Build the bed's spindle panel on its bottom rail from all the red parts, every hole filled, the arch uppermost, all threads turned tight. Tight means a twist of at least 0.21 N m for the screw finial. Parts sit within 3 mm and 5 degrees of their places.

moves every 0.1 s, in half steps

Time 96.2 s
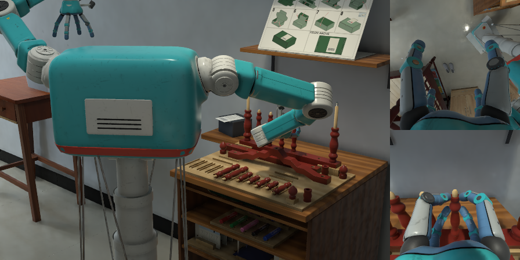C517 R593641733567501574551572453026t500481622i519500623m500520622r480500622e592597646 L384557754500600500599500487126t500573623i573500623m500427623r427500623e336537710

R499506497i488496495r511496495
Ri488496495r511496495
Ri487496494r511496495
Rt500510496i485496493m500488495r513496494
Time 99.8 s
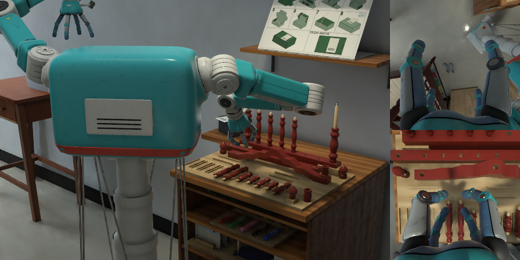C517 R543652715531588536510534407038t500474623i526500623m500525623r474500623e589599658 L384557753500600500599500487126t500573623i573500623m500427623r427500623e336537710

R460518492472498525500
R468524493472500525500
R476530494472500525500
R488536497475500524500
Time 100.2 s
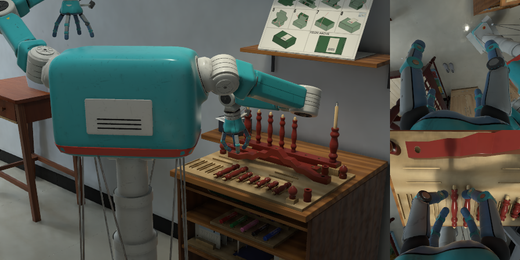C517 R535659714511599513506513401038t500474623i526500623m500525623r474500623e587602661 L384557753500600500599500487126t500573623i573500623m500427623r427500623e336537710

R496540498476500522500
R501534498482500516500
R501522498488500512500
R500510500493500506500
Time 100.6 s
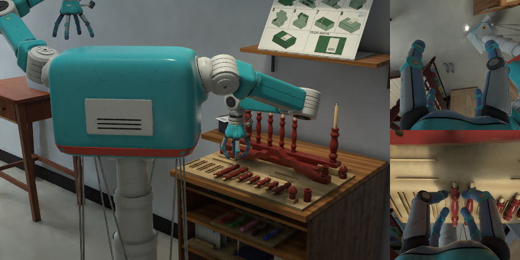C517 R535666713499600501505501400038t500474623i526500623m500525623r474500623e586604661 L384557754500600500599500487126t500573623i573500623m500427623r427500623e336537710

hold
hold
hold
R501514498
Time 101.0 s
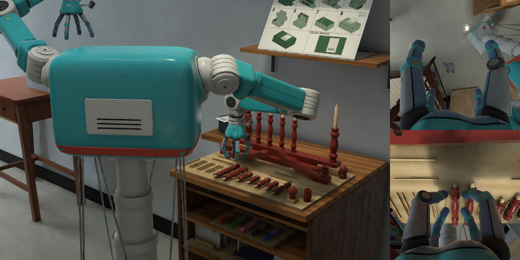C517 R535666714499600501505501400038t500474623i526500623m500525623r474500623e586604661 L384557754500600500599500487126t500573623i573500623m500427623r427500623e336537710

R501528498
R501534498
R501532498
R501526498502500501500e492520492
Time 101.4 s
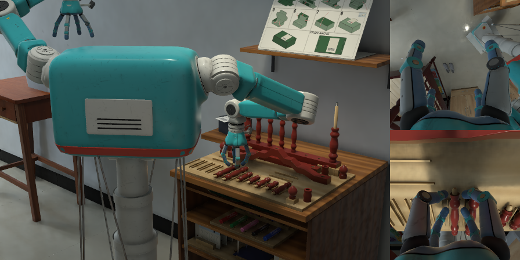C517 R535674714499600501505501400038t500474623i526500623m500525623r474500623e584607661 L384557754500600500599500487126t500573623i573500623m500427623r427500623e336537710

R501520498
R499510497
hold
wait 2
Rt500505500i495500500m500495500r504500500
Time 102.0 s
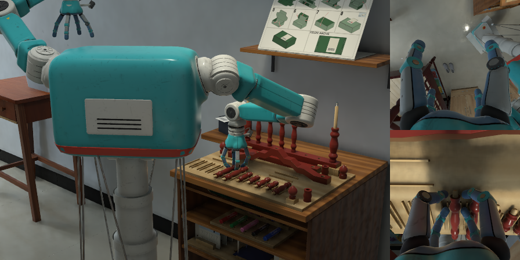C517 R535676713499600501505501400038t500474623i526500623m500525623r475500623e584609660 L384557753500600500599500487126t500573623i573500623m500427623r427500623e336537710

hold
R503500499t500505500r504500500
Rt500505500i495500500m500500499r504500500
Rt500505500i495500500m500501499r504500500
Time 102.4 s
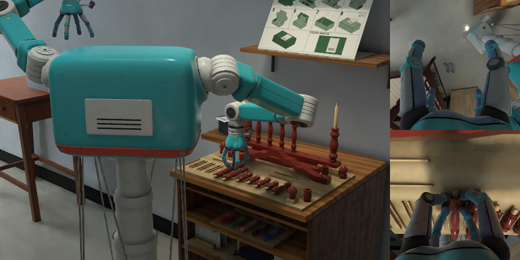C517 R535676713499600501505501400031t500480623i521500623m500523623r478500623e584609660 L384557753500600500599500487126t500573623i573500623m500427623r427500623e336537710

Rt500500499i499500500
Rt500503499i496500498m500496499r503500499
Rt500508496i488500494m500488496r510500496
Rt500513494i481500490m500482492r516500492
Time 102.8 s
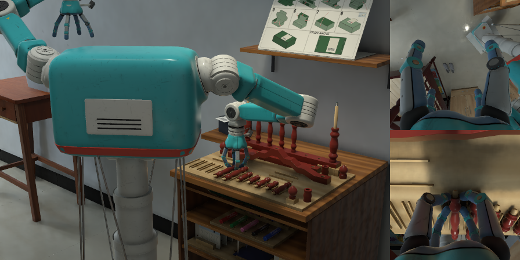C517 R535676714499600501505501400027t500481623i520500623m500521622r479500622e584609660 L384557753500600500599500487126t500573623i573500623m500427623r427500623e336537710

Rt500514493i479500489m500481491r519500491
R501498498t500511495i483500492m500486494r515500493
R501492498t500509496i487500494m500489496r511500495
R500486500
R500478500
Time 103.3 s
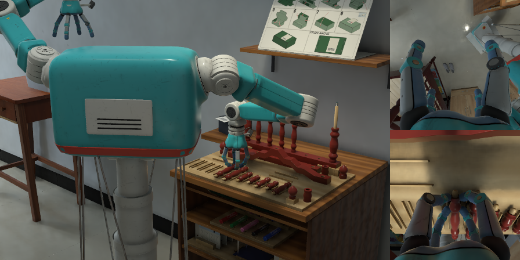C517 R535675714499600501505501400025t500482623i519500622m500520622r480500622e584609660 L384557754500600500599500487126t500573623i573500623m500427623r427500623e336537710

R501468498
R501454498
R498448499
R498452499
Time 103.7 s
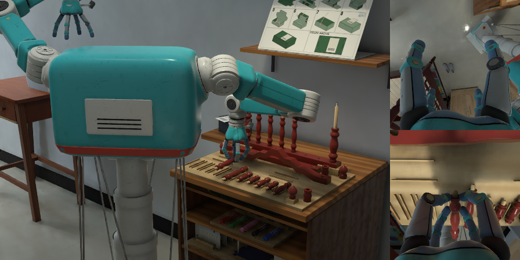C517 R535667713499600501505502400025t500482623i519500622m500520622r480500622e586605660 L384557753500600500599500487126t500573623i573500623m500427623r427500623e336537710

R498466499
R501484498
hold
hold
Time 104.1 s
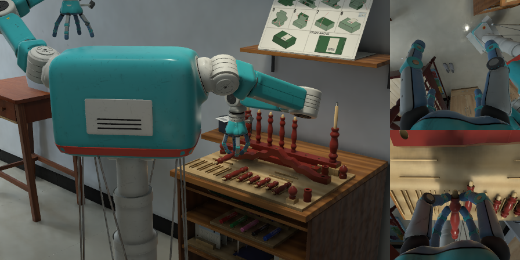C517 R535663713499600501505501400025t500482623i519500622m500520622r480500622e586603661 L384557754500600500599500487126t500573623i573500623m500427623r427500623e336537710

R514482504505500493500
R528464505512500488500
R544448510520500482500i487499495r512499495
R554438510524500478500
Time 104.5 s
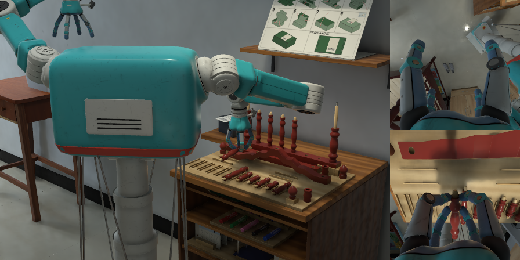C517 R539658715505600507505507400025t500482623i519500622m500520622r480500622e589597659 L384557754500600500599500487126t500573623i573500623m500427623r427500623e336537710

R560430512527500477500
R562428513528500475500i487499494m500488495r511499495
R562432513528500475500i487499494r511499495
R562436513528500475500i487499494r511499495
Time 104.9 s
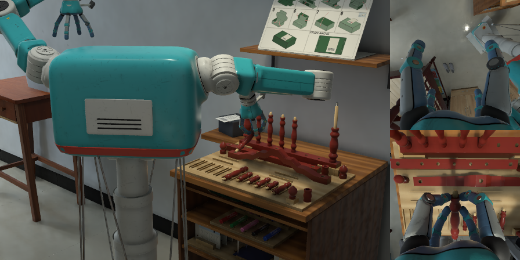C517 R555641718525592530509528405025t500482623i519500623m500520622r480500622e594585652 L384557754500600500599500487126t500573623i573500623m500427623r427500623e336537710

R563446511528500475500i487499494r511499495
R560454512528500475500i487499494r511499495
R558460511528500475500i487498494r511498495
R559466509529500473500i487498494r511498495
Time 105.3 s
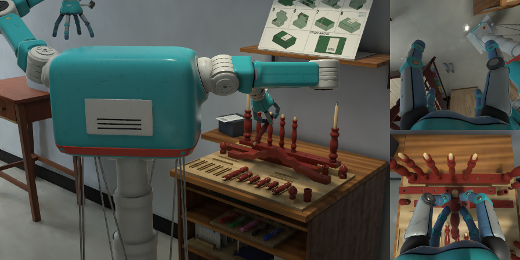C517 R568631722542578548516545412025t500482623i519500623m500520622r480500622e596576645 L384557753500600500599500487126t500573623i573500623m500427623r427500623e336537710

R558474507529500473500i487498494r511498495
R558480507528500475500i487498494r511498495
R556486506528500475500i487498494r511498495
R554492505530500476500i487498494r511498495
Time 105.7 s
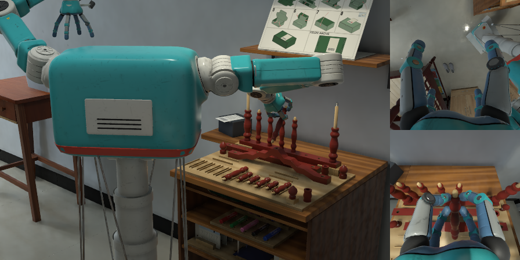C517 R581626724555556562526559423025t500482623i519500623m500520622r480500622e596572638 L384557753500600500599500487126t500573623i573500623m500427623r427500623e336537710

R555500503530500476500i487498494r511498495
R553508503528500475500i487498494r511498495
R550518499529502473500i487498494r511498495
R546526498529502473500i487498494r511498495
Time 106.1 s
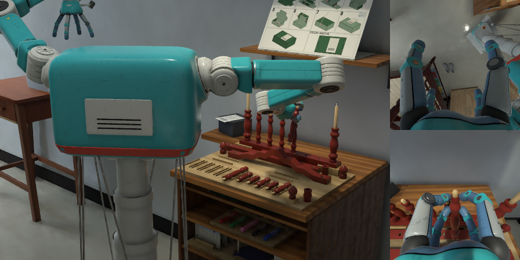C517 R592627725563535570536567435025t500482623i519500623m500520622r480500622e596577635 L384557753500600500599500487126t500573623i573500623m500427623r427500623e336537710

R545530497528500475500i487498494r511498495
R541528495526498478500i487498494r511498495
R532522496520500482500i487498494r511498495
R522514498514500486500i487498494r511498495
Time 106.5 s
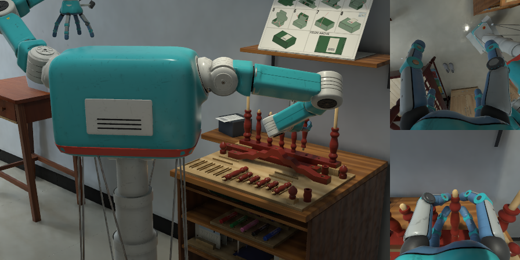C517 R602634724567507574548571449025t500482623i519500623m500520622r480500622e595587633 L384557753500600500599500487126t500573623i573500623m500427623r427500623e336537710

R510506498i487498494r511498495
R503500497i487498494r511498495
Ri487498494r511498495
Ri487498494r511498495
R500498500i487498494m501488494r511498495
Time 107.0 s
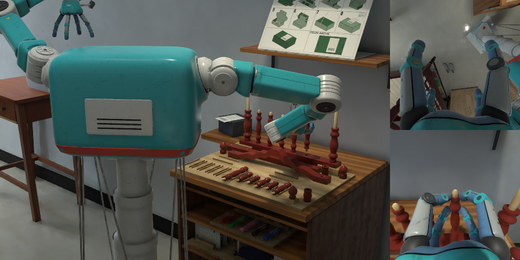C517 R603635724567503574551571451025t500482623i519500623m500520622r480500622e595589633 L384557753500600500599500487126t500573623i573500623m500427623r427500623e336537710

R498502499501500498500i487497494m501488494r511497495
R498506499503500499500i487497494r511497495
R499508497503500499500i487497494m501488495r511497495
R499508497i486497494m501488495r511497495
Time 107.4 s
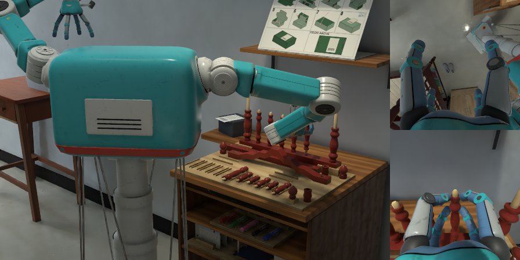C517 R603636724567502574551572452025t500482623i519500623m500520622r480500622e595591633 L384557753500600500599500487126t500573623i573500623m500427623r427500623e336537710

R501510498i486497494m501488495r511497495
R501510498i486497494m501488495r511497496
R498508499i486497494m501488495r511497496
R498508499i486497494m501488495r511497496
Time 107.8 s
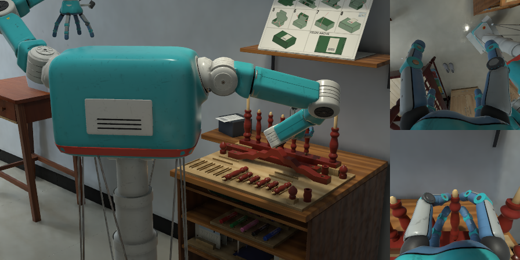C517 R603639724567501574551571452025t500482623i519500623m500520622r480500622e594593633 L384557753500600500599500487126t500573623i573500623m500427623r427500623e336537710

R501508498501500498500i487497494m501488495r511497495
R501510498i487497494m501488495r511497495
R499510497i487497494m501488495r511497495
R498508499i486497494m501489495r511497495
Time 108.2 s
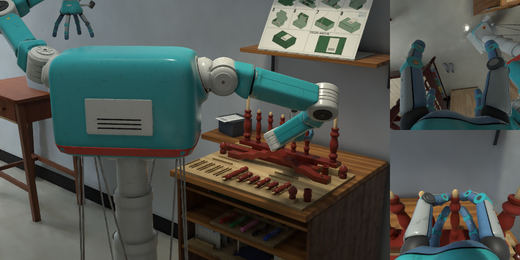C517 R603641724567500574552571453025t500482623i519500623m500520622r480500622e594596634 L384557753500600500599500487126t500573623i573500623m500427623r427500623e336537710

Ri486497494m501489495r511497495
Ri486497494m501489495r511497495
R501500498t500511496i485497493m501487494r513497495
Rt500512495i483497492m501485493r515497494
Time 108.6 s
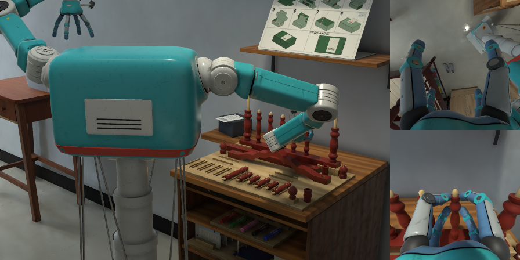C517 R603642724567500574552571453025t500482623i519500623m500520622r481500622e593596634 L384557753500600500599500487126t500573623i573500623m500427623r427500623e336537710

Rt500510496i486497494m501488495r512497495
Rt500503498i495499498m500496498r504499498
Rt500499500i501500500m500501500r499500500
Rt500497500i502500500m500502500r498500500
Rt500497500i503500500m500503500r497500500
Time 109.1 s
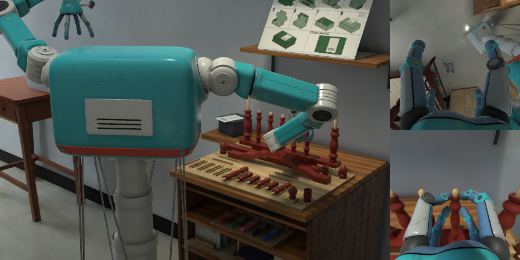C517 R603642724567500574552571453029t500480623i521500623m500521622r479500622e593596634 L384557753500600500599500487126t500573623i573500623m500427623r427500623e336537710

Rt500496500i504500500m500504500r496500500
Rt500493500i507500500m500506501r493500501
Ri505500500r495500501
hold
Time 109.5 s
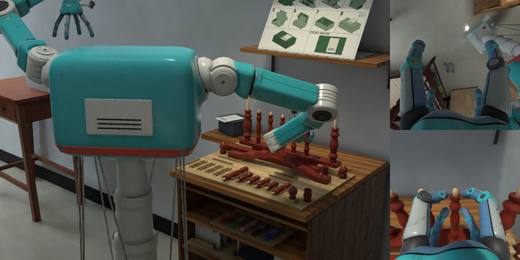C517 R603642724567501574552571453040t500473623i527500623m500526623r474500623e593596634 L384557753500600500599500487126t500573623i573500623m500427623r427500623e336537710

Rr498500500
hold
hold
R485496483t500503499i497500499m500498499r504500499
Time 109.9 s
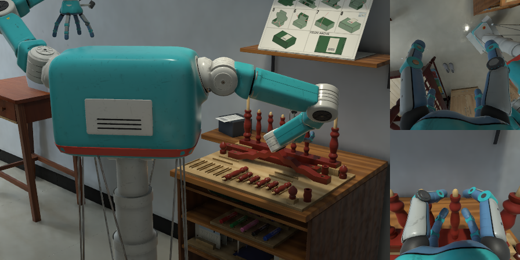C517 R603642724567500574552571453043t500472623i528500623m500528623r472500623e593596634 L384557753500600500599500487126t500573623i573500623m500427623r427500623e336537710

R467494469499500502500t500507498i490500497m500491497r510500497
R442496467493500506500t500503499i496500499m500497499r503500499
R419500475486500512500t500506498i490500497m500491497r509500497
R405508489479500519500t500498501i504500502m500503502r496500502
